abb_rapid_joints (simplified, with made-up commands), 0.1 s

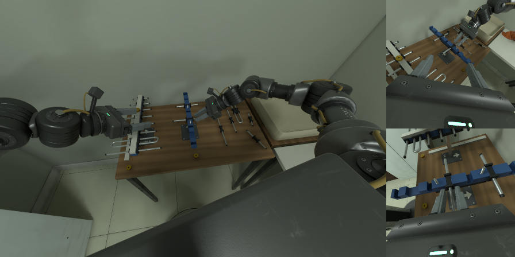R joints 66 54 -82 96 -38 17 -126, 557 -212 156, 20 77 -61, 97 -23 2, 22. L joints 69 38 -60 130 -56 -21 -80, 489 36 320, 36 -77 -53, -90 -43 0, 80. Torso joints 796. Base. Head -21 53. Camera 121 -26 684, 57 -21 -80, -35 -94 0
T_ROB_R: MoveAbsJ [65.9,54.2,-81.7,96.4,-37.6,17.2,-126.4], v10, fine, tool0;
T_ROB_R: g_MoveTo 22.3;
T_ROB_L: MoveAbsJ [68.8,38.2,-59.9,129.7,-56.2,-20.9,-79.5], v10, fine, tool0;
T_ROB_L: g_MoveTo 80.3;
Set_torso [796.2];
Set_base [0.0,0.0,0.0];
Set_head [-20.5,52.8];

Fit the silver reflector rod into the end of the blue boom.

T_ROB_R: MoveAbsJ [65.1,59.8,-78.6,105.0,-35.5,10.4,-118.3], v400, fine, tool0;
T_ROB_R: g_MoveTo 28.3;
T_ROB_L: MoveAbsJ [68.9,38.1,-60.0,129.9,-56.3,-21.0,-79.4], v10, fine, tool0;
